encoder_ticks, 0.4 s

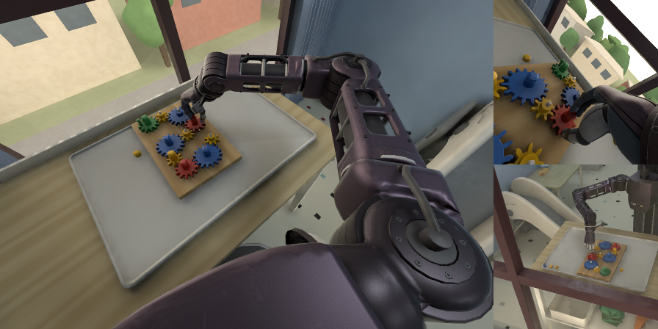R joints 83 40 -88 100 63 -55 35, 555 -60 84, 4 2 -100, 84 54 4, 29, tips 13 18 105, 20 60 104, 5 60 104, -8 34 55, -18 33 50. Torso joints 545. Base. Camera 108 -29 491, 47 -21 -85, -41 -91 0
2990,2502,1049,3190,2761,1426,2448,29,13,18,105,20,60,104,5,60,104,-8,34,55,-18,33,50,545,0,0,2048

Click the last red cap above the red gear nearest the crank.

3008,2482,1051,3164,2805,1392,2424,29,13,19,105,20,59,105,5,60,107,-8,34,55,-18,33,49,543,0,0,2048
